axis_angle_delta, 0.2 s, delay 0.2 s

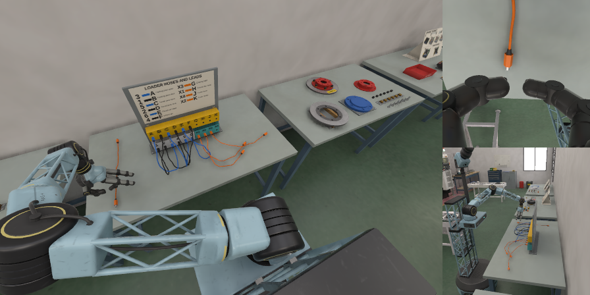R 574 549 109, -15 -5 -99, 5 -100 5, 15, tips 0 -20 158, 30 125 157, 0 18 160, -30 124 158. Base. Camera 9 173 914, 57 -26 -78, -41 -91 0

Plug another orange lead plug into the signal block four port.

position: -0.4 0.8 -1.5; rotation: -0.07 -0.02 -1.00 4.6; gripper: 1.5; thumb: 0.0 0.0 0.0; index: 0.0 0.0 0.0; middle: 0.0 0.1 -0.1; ring: 0.0 0.1 -0.1
base: 0.0 0.0 0.0
